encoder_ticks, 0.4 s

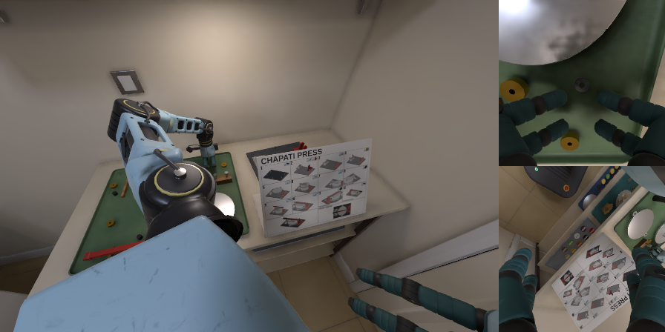R joints 143 45 -105 137 -45 59 144, 264 -25 1157, 1 39 -92, -48 81 34, 112, tips 19 -66 131, 19 66 131, -19 66 131, -19 -66 131. L joints 75 104 -112 73 -74 56 36, 220 682 837, -1 0 -100, 30 95 -1, 28, tips 19 22 109, 19 -22 109, -19 -22 109, -19 22 109. Torso joints 734. Base. Head 60 46. Camera 93 72 1435, 35 60 -72, 87 -50 0
3673,2565,849,3609,1532,2715,3686,112,19,-66,131,19,66,131,-19,66,131,-19,-66,131,2903,3230,768,2884,1206,2690,2462,28,19,22,109,19,-22,109,-19,-22,109,-19,22,109,734,0,0,2048,2730,2568

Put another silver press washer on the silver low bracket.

3673,2565,849,3609,1533,2715,3686,112,19,-66,131,19,66,131,-19,66,131,-19,-66,131,2895,3210,739,2869,1229,2655,2454,28,19,22,109,19,-22,109,-19,-22,109,-19,21,109,734,0,0,2048,2730,2568
